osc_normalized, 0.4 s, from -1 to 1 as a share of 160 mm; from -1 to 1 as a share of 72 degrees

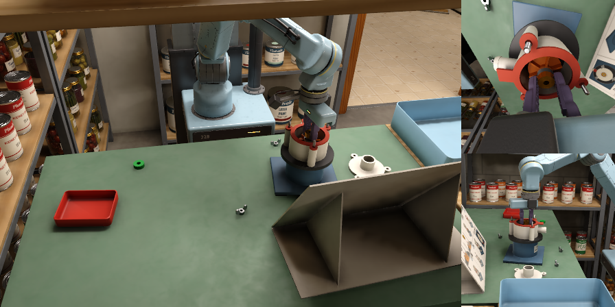R 586 169 148, 0 -1 -100, 98 19 0, 23. Base. Camera 1390 -173 721, -78 14 -61, 17 98 1

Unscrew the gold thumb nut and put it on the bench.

[0.026, -0.045, 0.001, -0.005, 0.002, 0.572, 1.00, 0.000, 0.000, 0.000]
